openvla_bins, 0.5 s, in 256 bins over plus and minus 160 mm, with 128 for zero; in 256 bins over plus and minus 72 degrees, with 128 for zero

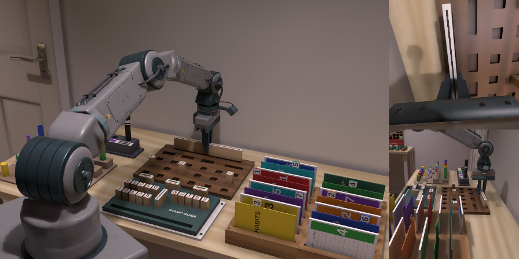R 42 54 1546, -1 91 41, -40 37 -84, 11. Base. Camera 1532, 1 -91 -41

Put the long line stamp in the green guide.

115 112 85 128 128 128 0 128 128 128
